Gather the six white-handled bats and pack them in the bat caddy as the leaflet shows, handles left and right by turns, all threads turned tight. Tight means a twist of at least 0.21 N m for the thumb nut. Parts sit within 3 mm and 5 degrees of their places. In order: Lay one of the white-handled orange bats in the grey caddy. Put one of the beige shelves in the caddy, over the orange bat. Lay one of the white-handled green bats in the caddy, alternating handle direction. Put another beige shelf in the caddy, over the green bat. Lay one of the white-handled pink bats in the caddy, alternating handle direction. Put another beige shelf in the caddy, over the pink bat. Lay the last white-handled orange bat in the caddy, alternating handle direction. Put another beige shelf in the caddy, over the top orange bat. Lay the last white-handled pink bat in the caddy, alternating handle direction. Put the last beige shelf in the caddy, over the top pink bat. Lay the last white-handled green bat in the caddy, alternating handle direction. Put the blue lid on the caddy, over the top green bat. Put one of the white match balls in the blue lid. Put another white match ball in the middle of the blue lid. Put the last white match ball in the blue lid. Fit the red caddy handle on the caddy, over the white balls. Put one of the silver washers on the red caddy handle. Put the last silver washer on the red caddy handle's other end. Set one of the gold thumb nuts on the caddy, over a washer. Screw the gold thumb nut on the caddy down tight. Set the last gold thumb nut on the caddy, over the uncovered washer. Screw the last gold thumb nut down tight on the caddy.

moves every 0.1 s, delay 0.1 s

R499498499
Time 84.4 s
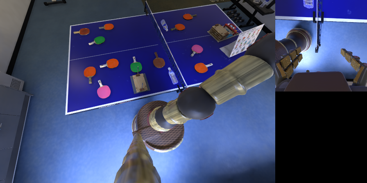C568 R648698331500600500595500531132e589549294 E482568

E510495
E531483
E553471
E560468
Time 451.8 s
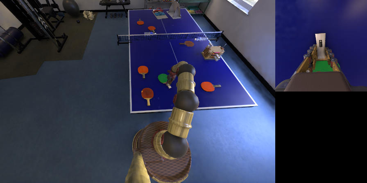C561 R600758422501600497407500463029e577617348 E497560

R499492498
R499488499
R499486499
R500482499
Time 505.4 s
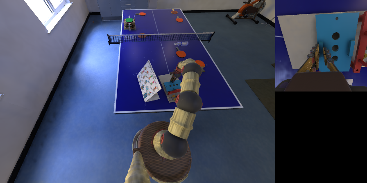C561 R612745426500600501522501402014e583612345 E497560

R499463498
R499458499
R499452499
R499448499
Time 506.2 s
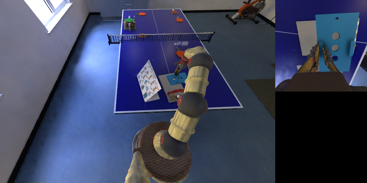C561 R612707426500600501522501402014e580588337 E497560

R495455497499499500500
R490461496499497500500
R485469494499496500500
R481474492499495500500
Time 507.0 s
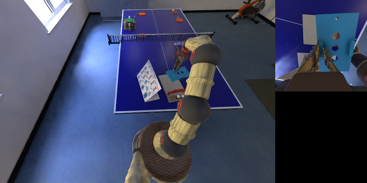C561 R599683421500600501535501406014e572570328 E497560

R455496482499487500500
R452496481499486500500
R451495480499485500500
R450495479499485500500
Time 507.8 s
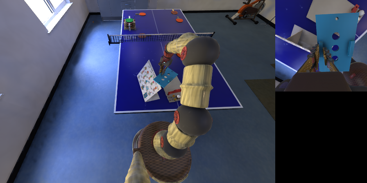C561 R558681405500600501571501430014e553556315 E497560

R450496479499485500500
R450495480499485500500
R451495480499485500500
R451496479499485501500
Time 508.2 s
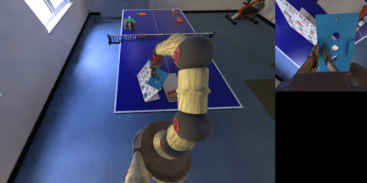C561 R536680396501600501585500448014e544552309 E497560

R451496479499485501500
R451496479499485500500
R451495480499485500500
R453496480499486501500
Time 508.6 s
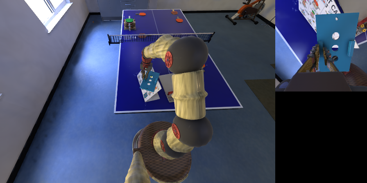C560 R515679388501600500595499468014e536549304 E497560

R456496482500487501500
R460496483500487501500
R464496485500489500500
R468496486499490500500
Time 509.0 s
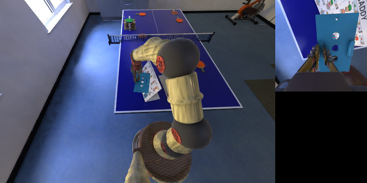C560 R496679380500600500599500488014e529548300 E497560

R472496488499491500500
R477496490500493501500
R482496492500494501500
R486496493500495500500
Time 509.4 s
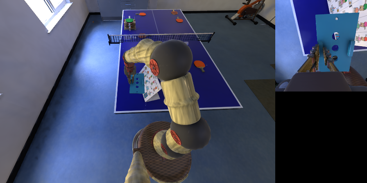C560 R484678376500600500600500500014e524548298 E497560

R490497495
R494498496500498500500
R497498498
R500497499
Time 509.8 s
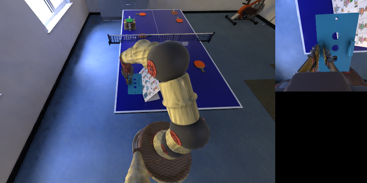C560 R480678374500600499600500505014e522548298 E497560

hold
R502497498501500499500
hold
hold
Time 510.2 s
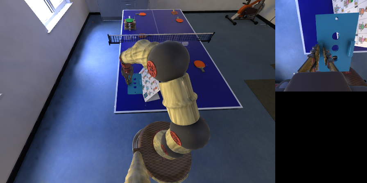C560 R480678374500600500600500505014e522548297 E497560

hold
hold
R502498500
R503498500
hold
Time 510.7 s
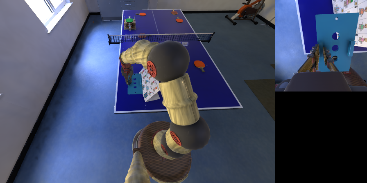C560 R480678374500600500600500505014e522548297 E497560

R502497499
hold
hold
hold
B499503498
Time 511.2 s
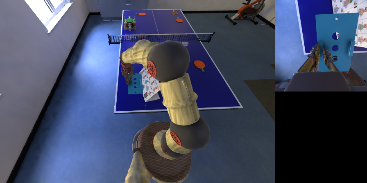C560 R480678374500600500600500505014e522548297 E497560

B499507496
B498510493
B497514491
B496519489
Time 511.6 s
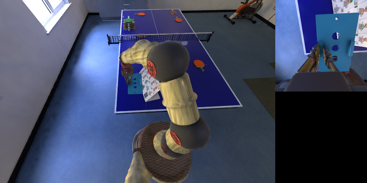C561 R480678374500600500600500505014e522548297 E497560

B495522486
B494526483
B493530481
B493533480
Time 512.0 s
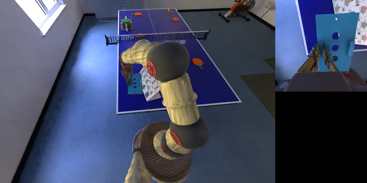C560 R480678374500600500600500505014e522548298 E497560

B492536478
B491539476
B491542474
B491544472
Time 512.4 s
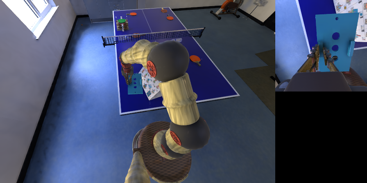C560 R480678374500600500600500505014e523548298 E497560

B490547470
B490549469
B490551468
B489553467
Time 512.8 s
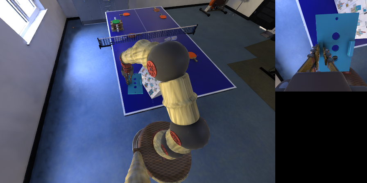C560 R480678374500600500600500505014e523548298 E497560

B489555466
B489556466
B488556465
B488556464
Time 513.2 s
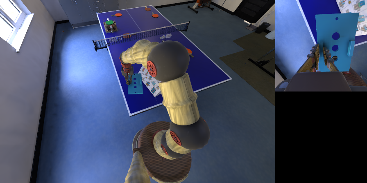C560 R480678375500600500600500505014e524548298 E497560

B489557464
B489557464
B488557465
B488557465
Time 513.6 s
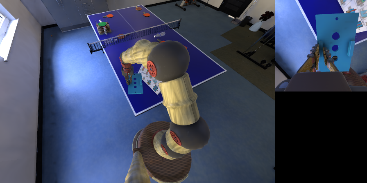C560 R480678375500600500600500505014e524548298 E497560

B489556465
B489554466
B489553467
B490551468
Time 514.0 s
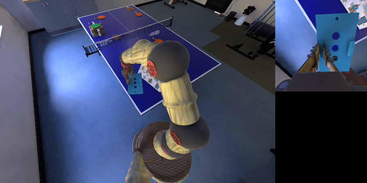C560 R480678375500600500600500505014e524548298 E497560

B490549469
B490547471
B491545472
B491542474
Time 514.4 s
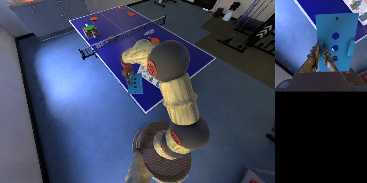C560 R480678375500600500600500505014e524548298 E497560

B491539476
B492536477
B493533479
B494530481
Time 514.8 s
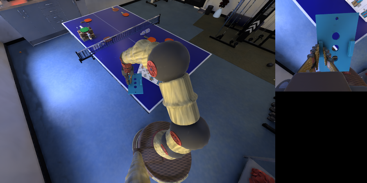C560 R481678375500600500600500505014e524548298 E497560

B495526484
B495523486
B496519488
B497515491
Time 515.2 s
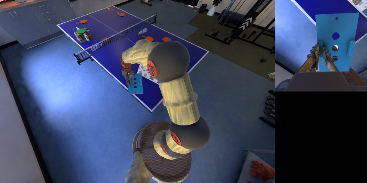C560 R481678374500600500600500505014e523548298 E497560

B497511493
B498507495
hold
B501502500
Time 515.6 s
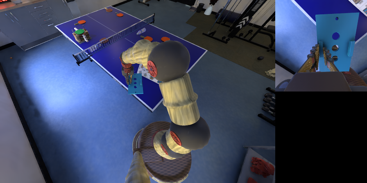C560 R481678375500600500600500505014e523548298 E497560

B502506499
B503511497
B504515496
B506520495
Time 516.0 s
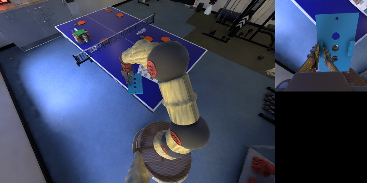C560 R479678375500600500600500505014e521549297 E497560

B507525494
B509530493
B510534491
B511538490
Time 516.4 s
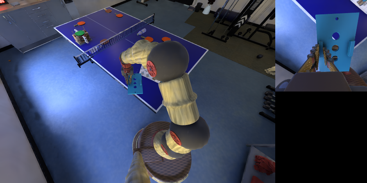C560 R479678375500600500600500505014e522549297 E497560

B512542490
B514547489
B515550488
B516553487
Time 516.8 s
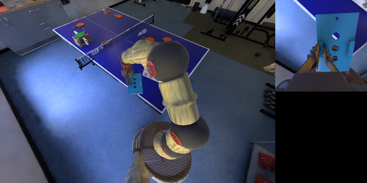C560 R480678375500600500600500505014e523549297 E497560

B516557486
B517560485
B518562484
B519564484
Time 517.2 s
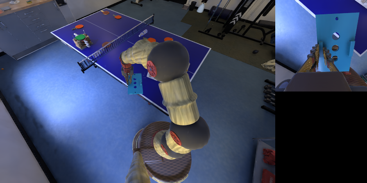C560 R480678375500600500600500505014e524548297 E497560

B520566484
B521568483
B521570483
B521571483
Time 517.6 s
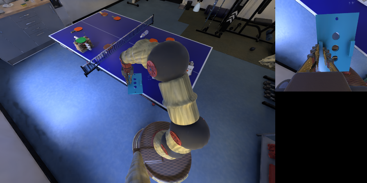C560 R480678375500600500600500505014e525548297 E497560

B521572482
B521572482
B522572482
B522572482
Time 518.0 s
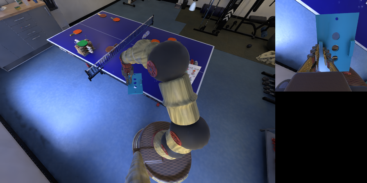C560 R480678375500600500600500505014e525548297 E497560

B521572482
B521571483
B521570483
B520568483
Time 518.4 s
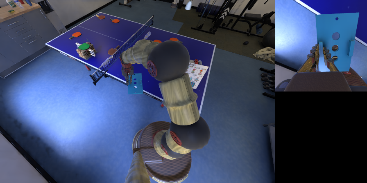C560 R480678374500600500600500505014e526548297 E497560

B520567483
B519565484
B518562485
B518559485
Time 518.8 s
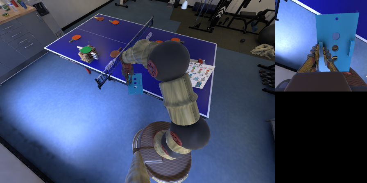C560 R481678374500600500600500505014e525548296 E497560

B517557486
B516554487
B515550487
B514547488
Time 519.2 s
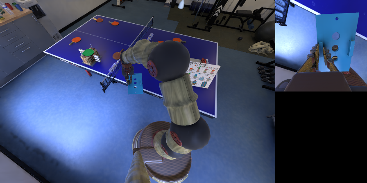C560 R481678374500600500600500505014e525548297 E497560

B512543490
B511539491
B510535491
B509530492
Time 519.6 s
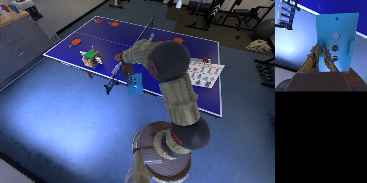C560 R481678374500600500600500505014e524548297 E497560

B507526494
B506521495
B505516496
B504512497
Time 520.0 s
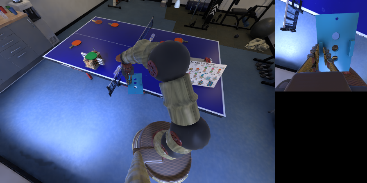C560 R481678374500600500600500505014e524548297 E497560

B502507498
hold
hold
hold
